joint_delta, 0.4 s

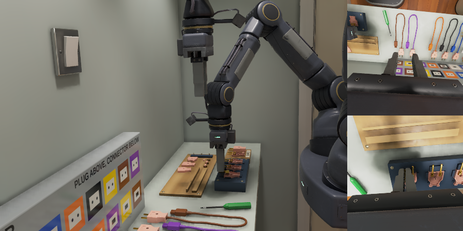R joints -26 47 8 103 -32 46 56, 408 9 61, 0 0 -100, 1 -100 0, 2. L joints -15 7 -9 87 -19 88 7, 413 270 326, -1 0 -100, 0 100 0, 30. Torso joints 514. Base. Camera 269 1054 417, 25 -95 -18, -97 -25 -5

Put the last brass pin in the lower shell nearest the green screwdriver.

R499508497499497492503498 B500500500
